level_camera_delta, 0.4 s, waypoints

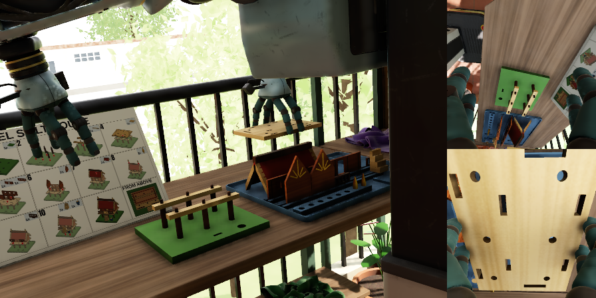R 120 220 1129, 1 100 -1, -53 1 85, 112, tips 18 -72 127, 19 74 126, -19 74 126, -19 -73 127. L -288 140 718, 14 98 16, -73 0 68, 112, tips 19 66 131, 19 -66 131, -19 -66 131, -19 66 131. Base. Camera 398, -2 23 97, 99 11 0

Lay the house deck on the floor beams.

R419499424499500501500t500517506i500473508m500473508r500526508 L500500500500500500499i500500500m500500500r500501500 B500500500
